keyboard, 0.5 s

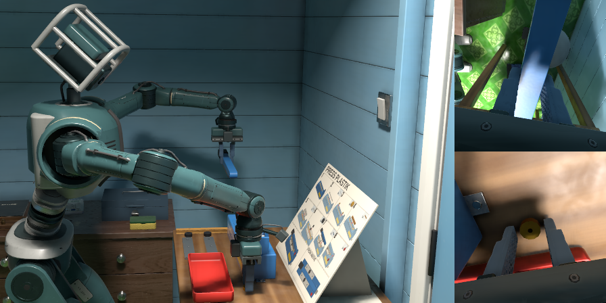R 62 656 1462, 0 100 0, 12 0 -99, 34. L 5 505 2187, 0 100 -1, 99 0 12, 25. Base. Camera 1477, 0 21 98, 100 -2 0

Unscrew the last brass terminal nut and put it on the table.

R> r76 w4 e8 L> x25
